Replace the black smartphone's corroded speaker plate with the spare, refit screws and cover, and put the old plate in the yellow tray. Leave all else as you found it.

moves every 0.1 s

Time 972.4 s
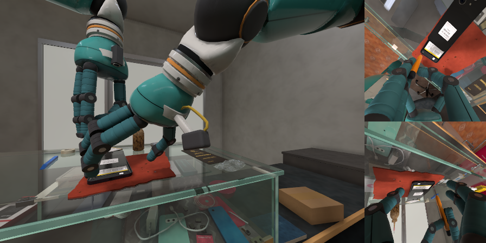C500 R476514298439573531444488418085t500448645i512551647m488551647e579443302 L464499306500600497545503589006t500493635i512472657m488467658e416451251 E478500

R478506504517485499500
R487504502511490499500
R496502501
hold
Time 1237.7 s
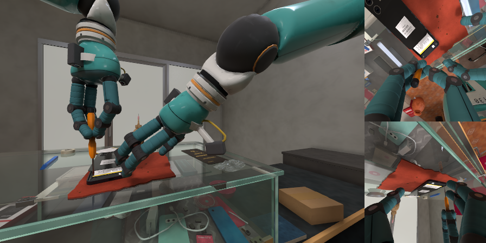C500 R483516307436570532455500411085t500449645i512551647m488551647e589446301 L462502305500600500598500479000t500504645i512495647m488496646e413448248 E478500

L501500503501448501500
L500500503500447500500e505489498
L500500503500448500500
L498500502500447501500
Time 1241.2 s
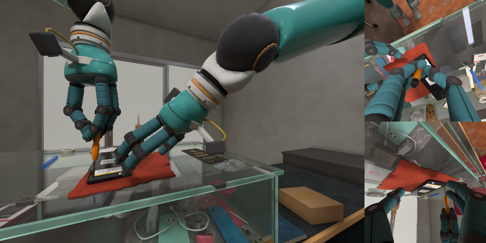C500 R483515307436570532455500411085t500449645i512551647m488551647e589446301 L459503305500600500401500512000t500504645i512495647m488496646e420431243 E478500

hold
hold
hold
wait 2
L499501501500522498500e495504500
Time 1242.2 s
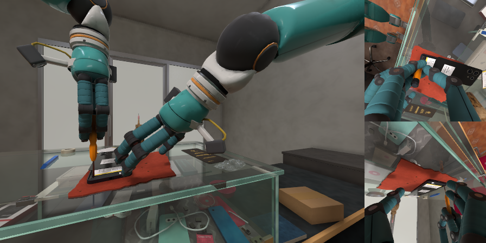C500 R483515307436570532455500411085t500449645i512551647m488551647e589446301 L459503306503600499440503580000t500504645i512495647m488496646e416436244 E478500

L504501503500553500500
L504501502500552500500e502509506
L503501502500552500500e503507505
L504501501500553500500
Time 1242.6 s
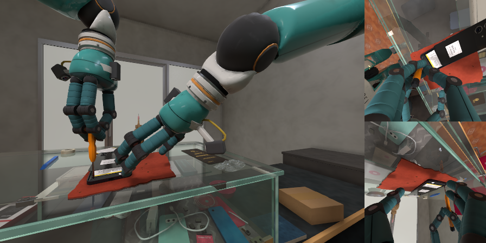C500 R483516307436569532455500411085t500449645i512551647m488551647e589446300 L460504307501600497515502599000t500504645i512494647m488496646e417441247 E478500

L504501500499553499500
L504501499499552499500
L504500498500552500500
L503501497500553500500
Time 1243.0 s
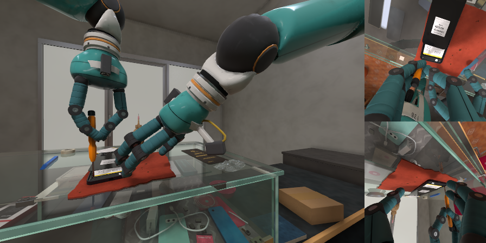C500 R483516307436570532455500411085t500449645i512551647m488551647e589446300 L462504307498600497581503559000t500504645i512494647m488496646e417445249 E478500

L503501497500552499500e497504501
L502501496500552499500
L501501496500552500500
L500500496500552500500
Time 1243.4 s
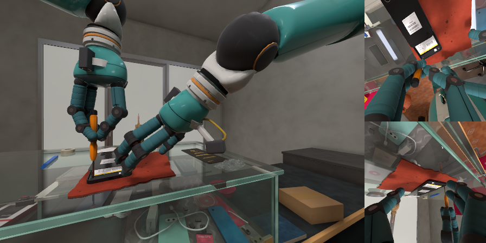C500 R483515307436570532455500411085t500449645i512551647m488551647e589446301 L463504305497600499599503484000t500504645i512494647m488496646e415447249 E478500

L499501496499552500500
L499501496499553499500
L498501496499552499500e493505497
L497501497500552500500
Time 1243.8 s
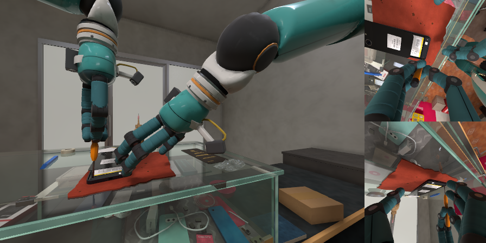C500 R483515307436569532455500411085t500449645i512551647m488551647e589446301 L462504303497600502558503418000t500504645i512494647m488496646e412450249 E478500

L497501497500552500500m500499500
L496501498499552500500
L495501499499552500500
L495501500499553499500t500499499
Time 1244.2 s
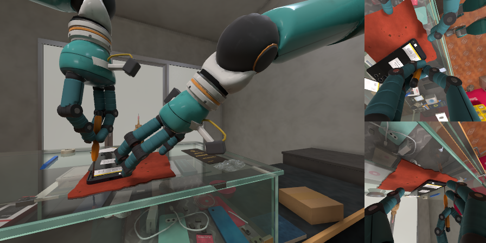C500 R483516307436570532455500411085t500449645i512551647m488551647e589446301 L461504303499600503483503401000t500504645i512493647m488497645e409454248 E478500

L496501500499549499500
L497500500500530500500
L499500500500511500500
hold
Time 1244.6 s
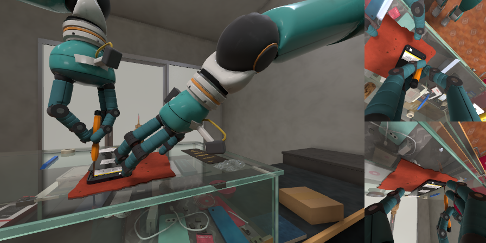C500 R483515307436570532455500411085t500449645i512551647m488551647e589446301 L460504303501600503448503414000t500504644i512494647m488496645e408456248 E478500

hold
hold
L500497500
L501494500500496500500e503492499
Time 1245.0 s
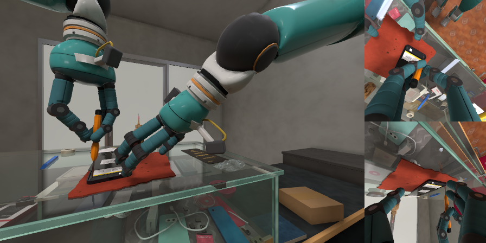C500 R483515307436570532455500411085t500449645i512551647m488551647e589446301 L460503303501600503449503414000t500504644i512494647m488496645e408456248 E478500

L502495501498478500500
L502498503497459500500
L503501502498450500500
L502500501500448501500
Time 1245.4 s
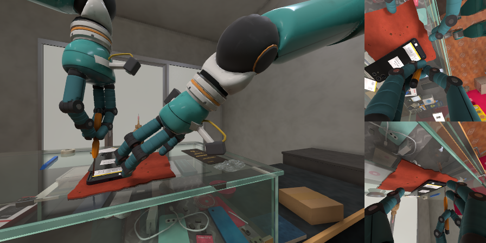C500 R483516307436570532455500411085t500449645i512551647m488551647e589446300 L461503303500600500507500400000t500504644i512494647m488496645e410453248 E478500

L503499501500447500500
L503499501501447500500
L502500502501447501500e503490499
L501501502500448500500
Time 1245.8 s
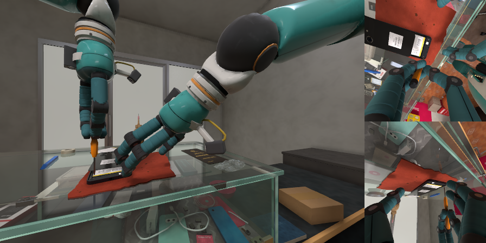C500 R483516307436570532455500411085t500449645i512551647m488551647e589446301 L462502304500600500576500435000t500504644i512494647m488496645e412449248 E478500

L501500503500448500500
L501499503501448500500
L501500502500447500500e505490498
L499500502500447501500
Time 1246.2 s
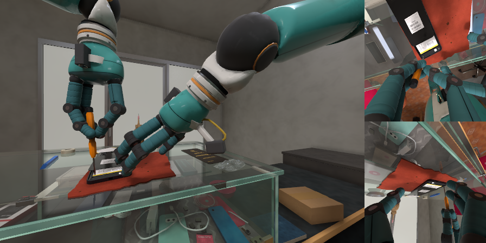C500 R483515307436569532455500411085t500449645i512551647m488551647e589446301 L462502305500600500600500509000t500504644i512494647m488496645e413446248 E478500

L499499503500448501500
L499501503500449500500
L498500503501448500500
L498500502501448501500
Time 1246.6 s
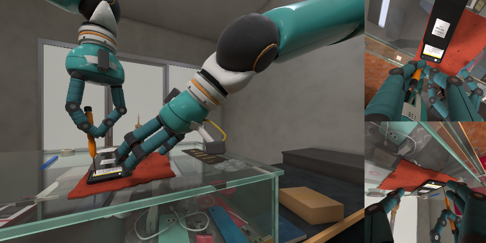C500 R483516307436570532455500411085t500449645i512551647m488551647e589446301 L461502306500600500564500577000t500504644i512494647m488496645e415443247 E478500

L498500500500447501500e504489497
L498500500500448500500
L497500500500448500500
L497500500500448500500
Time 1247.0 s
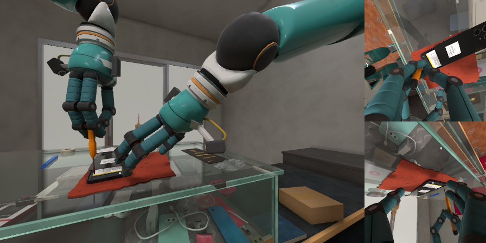C500 R483515307436570532455500411085t500449645i512551647m488551647e589446301 L460502306500600500491500600000t500504644i512494647m488496645e416439246 E478500

L497500499500448501500
L497500499500447501500e506487495
L498500498500448500500
L499499498501448500500t500498500
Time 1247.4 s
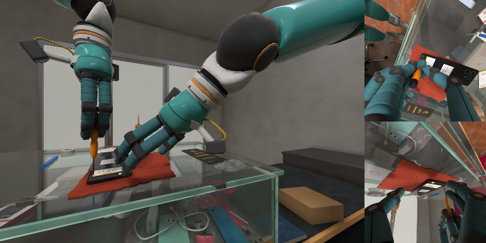C500 R483515307436569532455500411085t500449645i512551647m488551647e589446300 L459502306500600500423500564000t500504644i512494647m488496645e418434244 E478500

L499500497500447501500
L499500497500451501500
L500501499500470500500
L500502500500489500500
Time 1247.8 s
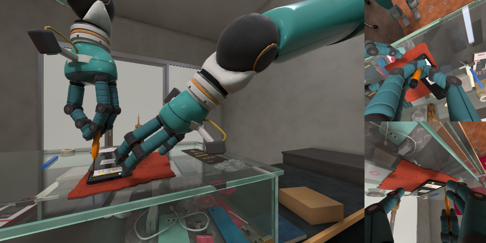C500 R483516307436570532455500411085t500449645i512551647m488551647e589446301 L459503305500600500401500512000t500504645i512494647m488496645e420430242 E478500

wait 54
Lt500499499
hold
hold
hold
hold
hold
hold
hold
hold
hold
hold
Lt500498499m500501500
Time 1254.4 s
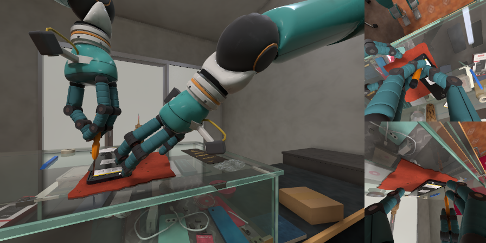C500 R483516307436570532455500411085t500449645i512551647m488551647e589446301 L459503305500600500401500512000t500504645i512494647m488496645e420430242 E478500

hold
hold
hold
R500499500
hold
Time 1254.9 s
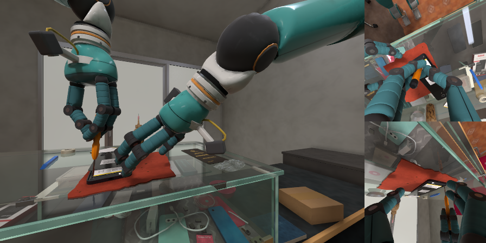C500 R483515307436570532455500411085t500449645i512551647m488551647e589446301 L459503305500600500401500512000t500504644i512494647m488496646e420430242 E478500

hold
hold
Lm500499500
Lm500499500
Lm500499500
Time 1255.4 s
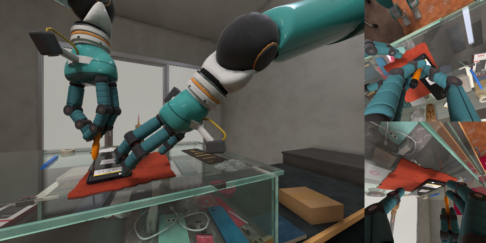C500 R483515307436570532455500411085t500449645i512551647m488551647e589446300 L459503305500600500401500512000t500504644i512494647m488496646e420430242 E478500

Lm500501500
hold
hold
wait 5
R500499500
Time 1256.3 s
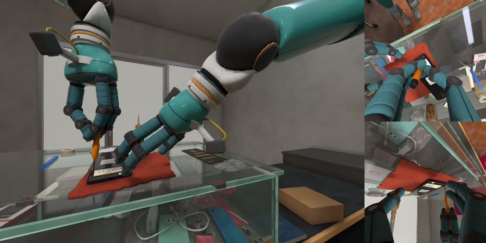C500 R483515307436570532455500411085t500449645i512551647m488551647e589446300 L459503305500600500401500512000t500504644i512494647m488496646e420430242 E478500

Lm500500499
Lm500500499
Lm500499500
Lm500500501
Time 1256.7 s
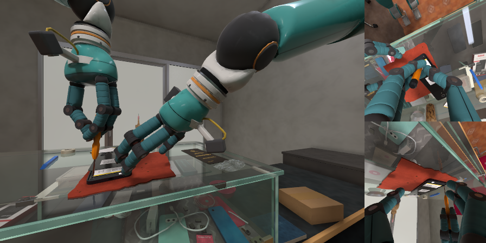C500 R483515307436570532455500411085t500449645i512551647m488551647e589446300 L459503305500600500401500512000t500504644i512494647m488496645e420430242 E478500

hold
hold
Lm500501500
L500500499
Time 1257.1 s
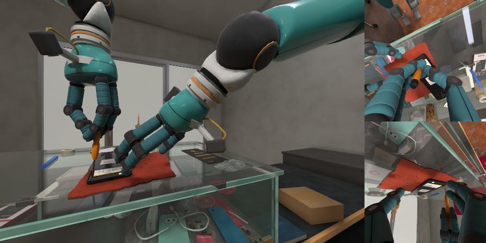C500 R483515307436570532455500411085t500449645i512551647m488551647e589446300 L459503305500600500401500512000t500504644i512494647m488496646e420430242 E478500

L500501499
L500501499
hold
hold
L500500500
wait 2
L500501501
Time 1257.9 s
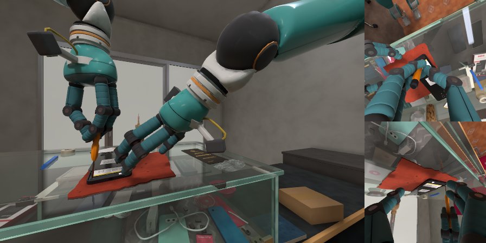C500 R483515307436570532455500411085t500449645i512551647m488551647e589446300 L459503305500600500401500512000t500504644i512494647m488496646e420430242 E478500

L500501502
L500501502
hold
hold
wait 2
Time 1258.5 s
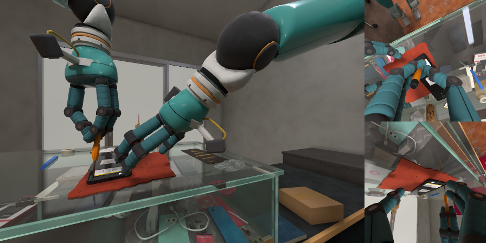C500 R483515307436570532455500411085t500449645i512551647m488551647e589446300 L459504305500600500401500512000t500504644i512494647m488496646e420431243 E478500

Lm500500499
hold
L500501500
hold
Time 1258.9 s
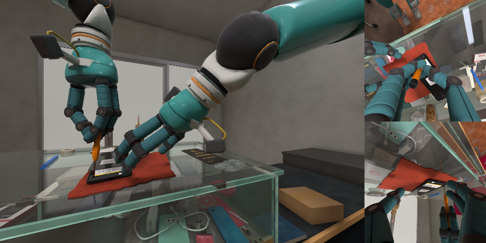C500 R483515307436570532455500411085t500449645i512551647m488551647e589446300 L459504305500600500401500512000t500504644i512494647m488496645e420431243 E478500

hold
L500501500500504499500
L499501501500522498500
L498501502500541497500
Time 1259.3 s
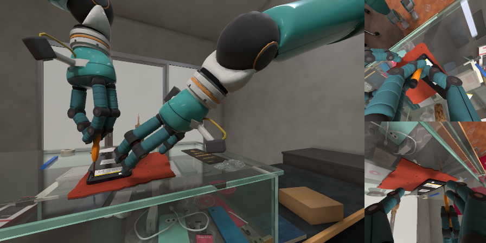C500 R483515307436570532455500411085t500449645i512551647m488551647e589446300 L459504306502600500406502534000t500504644i512494647m488496645e419432243 E478500

L499501503500550497500
L501501503500552499500e497511506
L503501503500553500500
L504501502500552500500
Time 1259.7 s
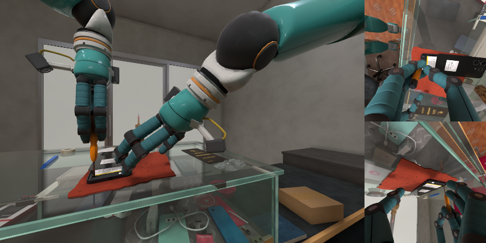C500 R483515307436570532455500411085t500449645i512551647m488551647e589446301 L460504307502600498458503591000t500504644i512494647m488496645e417437245 E478500

L504500502500552499500
L504501501500552499500
L504501499500552500500
L504501499500553500500e501506503
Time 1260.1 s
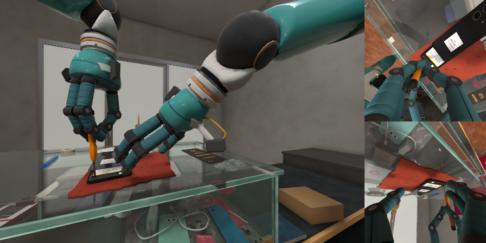C500 R483515307436570532455500411085t500449645i512551647m488551647e589446300 L461504307500600497534503594000t500504644i512494647m488496645e416442248 E478500

L503501498500553500500e500505502
L503500498500553499500
R500501500 L502501497500552499500
L502501497500552500500
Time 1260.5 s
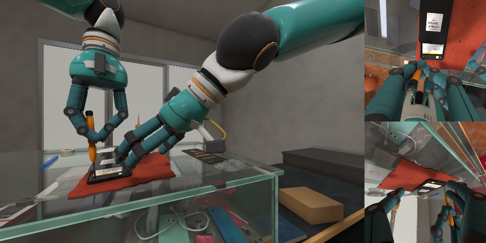C500 R483515307436570532455500411085t500449645i512551647m488551647e589446300 L462504306498600498591502542000t500504644i512494647m488496645e416445249 E478500

L501501496500552500500
L501501496499552500500
L499501496499552500500e495504499
L498501496500552499500e494503498
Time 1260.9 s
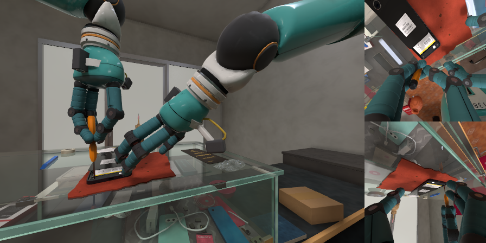C500 R483515307436570532455500411085t500449645i512551647m488551647e589446300 L462504304497600500594503465000t500504644i512495647m488496645e414448249 E478500

L498501497500552499500
L497501497500553500500
L497501497499552500500
L497501498499552500500
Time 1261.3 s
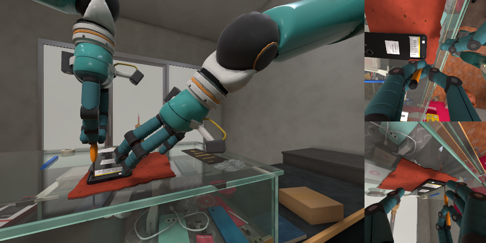C500 R483515307436570532455500411085t500449645i512551647m488551647e589446300 L461504303497600502541503409000t500504644i512495647m488496645e411451248 E478500

L496501499499552499500
L495501500499552499500e494506498
L495501501499552500500
L496501501500549500500
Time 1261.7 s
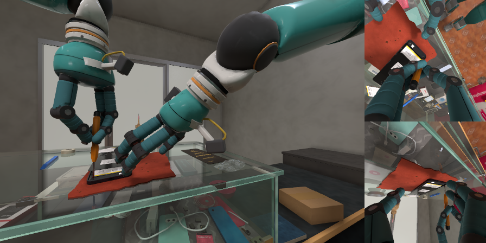C500 R483515307436570532455500411085t500449645i512551647m488551647e589446300 L460504303499600503465503406000t500504644i512495647m488496645e408454248 E478500

L498501501500530500500
L499501500500511500500
L500501500
hold
hold
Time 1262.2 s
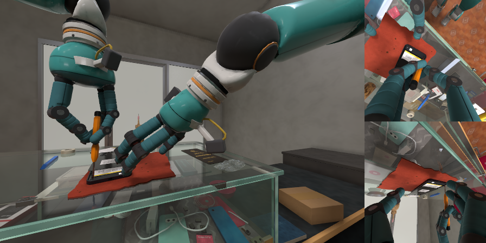C500 R483515307436570532455500411085t500449645i512551647m488551647e589446300 L459504303500600504448503414000t500504644i512495647m488496645e408456247 E478500

L500497500
L500494500499496500500
L501495501498478500500
L502498502497458500500
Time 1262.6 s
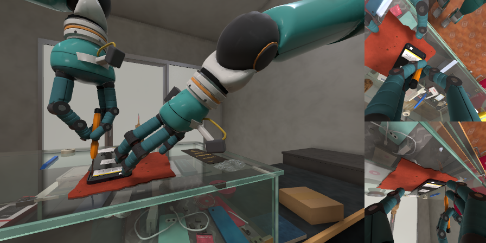C500 R483515307436570532455500411085t500449645i512551647m488551647e590446300 L459503303500600502461502408000t500504644i512495647m488496645e409455248 E478500

L503500501498449500500
L503500500500447500500e503490499
L503500500501447500500
L502499500501448500500
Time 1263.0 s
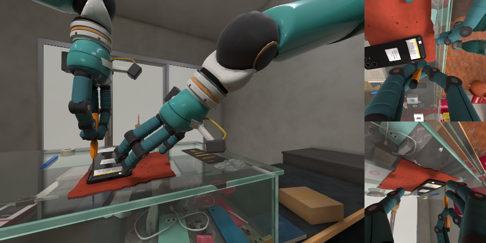C500 R483515307436570532455500411085t500449645i512551647m488551647e589446301 L461503303500600500537500407000t500504644i512495647m488496645e410451248 E478500

L502500501500448500500
L503500502500448500500
L503500502500447501500
L501500502500448501500e505490498
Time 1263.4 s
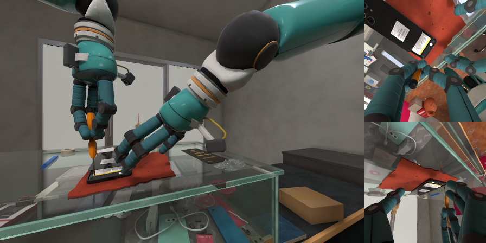C500 R483515307436570532455500411085t500449645i512551647m488551647e590446300 L462503304500600500592500461000t500504644i512495647m488496645e412448248 E478500

L501500502500448500500
L501500503501448500500
L500501503500448500500
L499500503500448501500
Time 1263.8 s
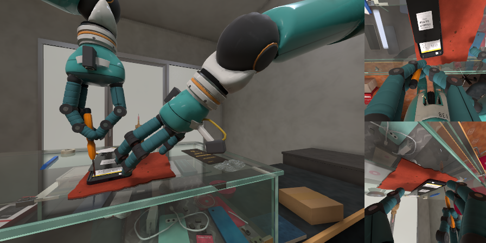C500 R483515307436570532455500411085t500449645i512551647m488551647e589446300 L462503305500600500593500537000t500504644i512495647m488496645e414445247 E478500

L499500503500448501500e505489498
L499500502501447501500
L498500502501447500500
L498499502500448500500
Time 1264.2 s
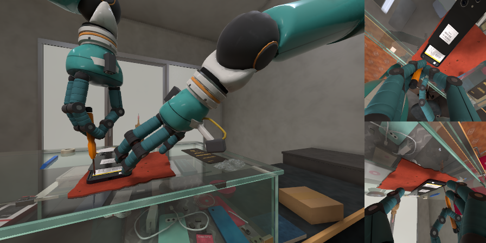C500 R483515307436570532455500411085t500449645i512551647m488551647e589446300 L461503306500600500539500592000t500504644i512495647m488496645e416441247 E478500

L497500501500448500500
L497500500500448501500
L497500500500447501500e505488495
L497500500500447500500
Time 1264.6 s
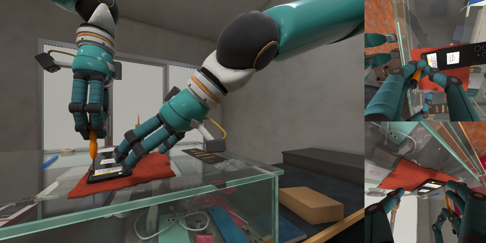C500 R483515307436570532455500411085t500449645i512551647m488551647e590446300 L460503306500600500462500593000t500504644i512495647m488496645e418437245 E478500

L498500499500448500500
L498501498500447500500
L498500498500448501500
L498500498500452501500
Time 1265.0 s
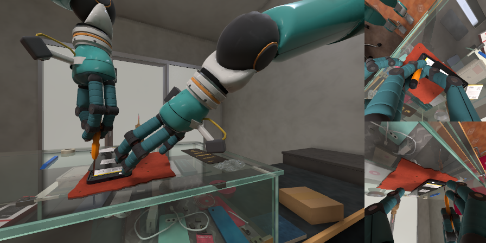C500 R483515307436570532455500411085t500449645i512551647m488551647e590446300 L459503306500600500408500538000t500504644i512495647m488496645e419432243 E478500

L500500499500470500500e505491496
L500501499500489500500
hold
L500501500
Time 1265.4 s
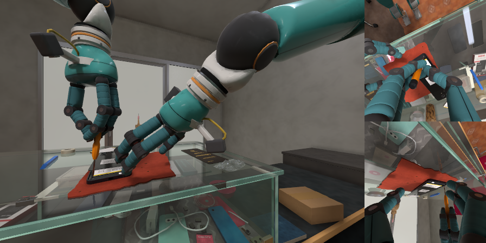C500 R483515307436570532455500411085t500449645i512551647m488551647e590446300 L459503305500600500401500512000t500504644i512495647m488496645e421430242 E478500

hold
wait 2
L500501499
hold
L500501499
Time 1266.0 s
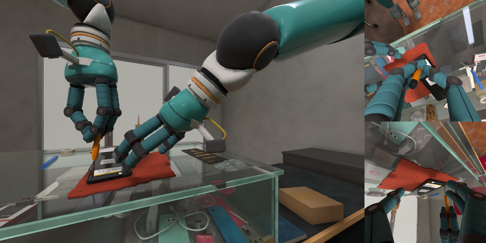C500 R483515307436570532455500411085t500449645i512551647m488551647e590446300 L459504305500600500401500512000t500504644i512495647m488496645e421430242 E478500

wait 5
L501500500
hold
hold
hold
hold
L500501500
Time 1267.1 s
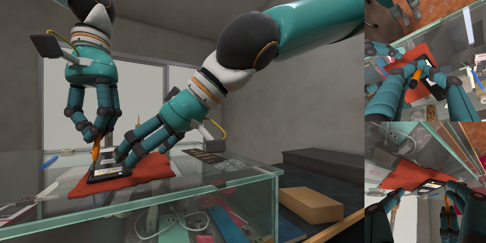C500 R483515307436570532455500411085t500449645i512551647m488551647e590446300 L459504305500600500401500512000t500504644i512495647m488496645e421430243 E478500

hold
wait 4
L500500501
hold
hold
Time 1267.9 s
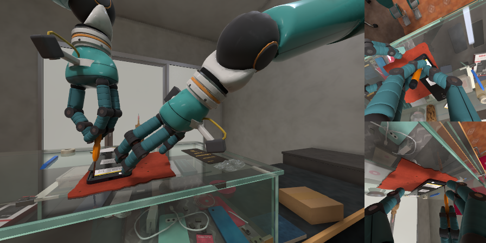C500 R483515307436570532455500411085t500449645i512551647m488551647e589446300 L459504305500600500401500512000t500504644i512495647m488496645e421430243 E478500

hold
L500501500
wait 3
L498501501500520498500
L497501502500541496500
L498501502500548497500
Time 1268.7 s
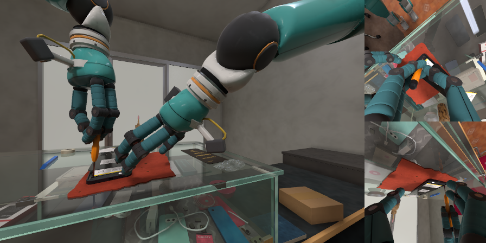C500 R483515307436570532455500411085t500449645i512551647m488551647e589446301 L459504306503600499409503540000t500504644i512494647m488496645e418433243 E478500

L500501503500549499500
L502501503500549499500
L503501502500548500500
L503501501500548500500e502507505
